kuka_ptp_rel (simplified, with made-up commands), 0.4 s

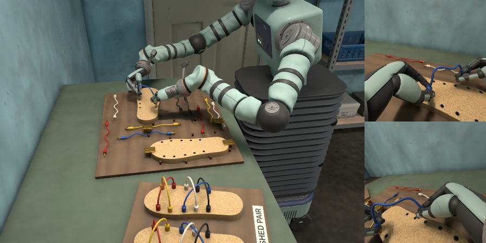R joints 65 17 -35 63 91 -45 45, 638 99 65, -22 85 -47, 97 24 -2, 0, tips 12 34 106, 14 41 105, 5 37 62. L joints 45 60 -41 122 38 -71 142, 573 169 67, 42 -63 -66, -83 -56 0, 0, tips 13 -31 104, 13 -50 105, 5 -38 53. Torso joints 171. Base. Camera 593 1162 632, -10 -82 -56, -99 12 0

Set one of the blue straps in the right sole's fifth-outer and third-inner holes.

R: PTP_REL {A1 0.13, A2 2.15, A3 0.79, A4 1.69, A5 1.51, A6 -1.88, A7 0.98}
R: GRIP(5.5)
R: SET_thumb({thumb_x -0.8, thumb_y -23.4, thumb_z 2.8})
R: SET_index({index_x -3.2, index_y 24.8, index_z 5.0})
R: SET_middle({middle_x 0.0, middle_y 0.1, middle_z 2.4})
L: PTP_REL {A1 2.89, A2 1.28, A3 0.36, A4 1.10, A5 4.82, A6 -3.67, A7 -1.16}
L: SET_thumb({thumb_x 0.6, thumb_y -1.2, thumb_z -0.8})
L: SET_index({index_x -0.1, index_y 1.0, index_z -0.7})
